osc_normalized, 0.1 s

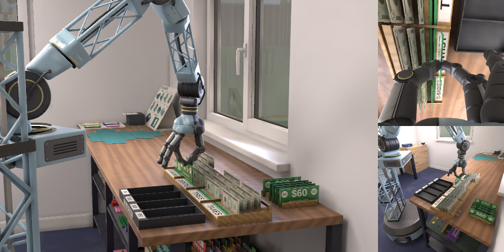R 681 -101 117, -4 3 -100, -81 59 5, 0, tips 0 -11 175, 30 95 176, 0 9 177, -30 96 176. Base. Camera -819 -1223 539, 79 59 -15, 60 -80 0

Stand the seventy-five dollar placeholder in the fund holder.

[0.014, -0.012, -0.001, 0.010, 0.001, -0.007, 1.00, 0.000, 0.000, 0.000, 0.000, 0.000, 0.000, 0.000, 0.000, 0.000, 0.000, 0.000, 0.000, 0.000, 0.000, 0.000]
